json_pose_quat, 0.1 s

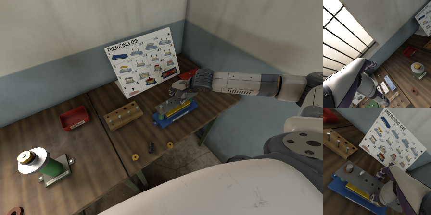R 508 -292 966, 1 2 -100, 98 19 1, 45, tips 15 17 125, 23 77 126, 6 77 125, -10 43 56, -22 42 51. L 359 514 1380, 0 0 -100, -100 0 0, 96, tips 15 12 123, 21 -106 124, 4 -106 125, -13 -107 122, -28 -104 102. Base. Head -24 53. Camera 119 -31 1513, 55 -24 -80, -41 -91 0
{"right": {"position": [0.508, -0.292, 0.966], "rotation": [0.003, -0.635, -0.773, -0.008], "gripper": 0.045, "thumb": [0.015, 0.017, 0.125], "index": [0.023, 0.077, 0.126], "middle": [0.006, 0.077, 0.125], "ring": [-0.010, 0.043, 0.056], "little": [-0.022, 0.042, 0.051]}, "left": {"position": [0.359, 0.514, 1.380], "rotation": [0.000, 0.707, -0.707, -0.001], "gripper": 0.096, "thumb": [0.015, 0.012, 0.123], "index": [0.021, -0.106, 0.124], "middle": [0.004, -0.106, 0.125], "ring": [-0.013, -0.107, 0.122], "little": [-0.028, -0.104, 0.102]}, "base": [0.000, 0.000, 0.000], "head": [-0.420, 0.929]}

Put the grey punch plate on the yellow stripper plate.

{"right": {"position": [0.506, -0.291, 0.965], "rotation": [0.002, -0.635, -0.773, -0.008], "gripper": 0.030, "thumb": [0.019, 0.059, 0.109], "index": [0.022, 0.055, 0.120], "middle": [0.005, 0.056, 0.118], "ring": [-0.011, 0.043, 0.055], "little": [-0.021, 0.041, 0.052]}, "left": {"position": [0.357, 0.514, 1.380], "rotation": [0.000, 0.707, -0.707, 0.000]}}
